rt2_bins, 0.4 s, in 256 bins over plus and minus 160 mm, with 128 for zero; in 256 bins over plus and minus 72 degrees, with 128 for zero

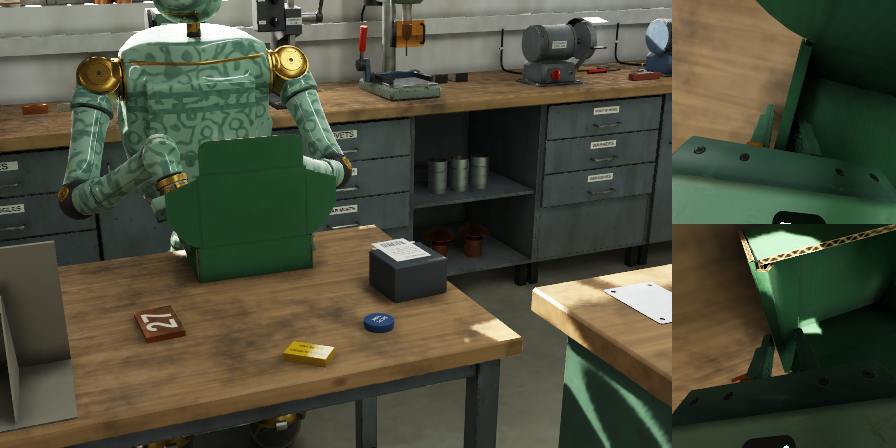R 545 -109 63, 44 22 -87, -6 97 22, 28. L 551 130 23, 41 15 -90, 1 -99 -16, 26. Base. Camera 2154 -379 644, -89 32 -32, 35 94 -2

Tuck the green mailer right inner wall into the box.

0 125 127 111 111 128 120 191 128 128 128 128 128 128 195 128 128 128
